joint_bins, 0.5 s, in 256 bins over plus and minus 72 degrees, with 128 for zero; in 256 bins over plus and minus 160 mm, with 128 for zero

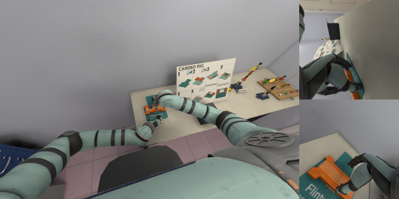R joints 28 40 -45 110 45 -90 86, 445 -160 45, -6 4 -100, 100 -1 -6, 65, tips 12 1 105, 18 78 105, 4 80 106. L joints 48 13 -91 95 -1 -62 40, 355 -126 14, 73 -1 -68, -4 100 -6, 48, tips 12 -9 104, 18 -69 105, 3 -70 105. Torso joints 309. Base. Head -15 51. Camera 94 -19 628, 56 -16 -81, -26 -97 2

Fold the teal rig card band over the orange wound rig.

129 128 129 127 129 128 127 202 128 128 128 128 128 128 128 128 128 128 128 128 128 128 128 128 156 129 127 128 128 128 128 128 128 128 128 128 128 128 128 128
